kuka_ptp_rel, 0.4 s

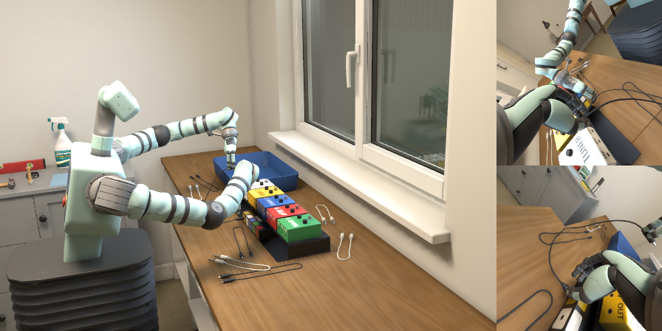R joints 79 9 -40 62 100 -91 -17, 550 118 62, 2 0 -100, -11 99 0, 18, tips 13 24 104, 20 55 105, 5 55 106. L joints 83 66 -50 72 156 -110 -34, 576 264 192, 0 0 -100, 12 99 0, 5, tips 12 -30 104, 20 -46 105, 5 -49 105. Torso joints 155. Base. Camera 58 -1715 804, 27 92 -29, 95 -30 -5

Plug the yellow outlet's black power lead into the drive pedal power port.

R: PTP_REL {A1 3.88, A2 6.61, A3 1.20, A4 9.68, A5 8.40, A6 -7.63, A7 11.40}
R: GRIP(18.7)
L: PTP_REL {A1 -4.98, A2 -0.46, A3 0.80, A4 13.07, A5 -9.97, A6 13.77, A7 5.47}
L: GRIP(0.0)
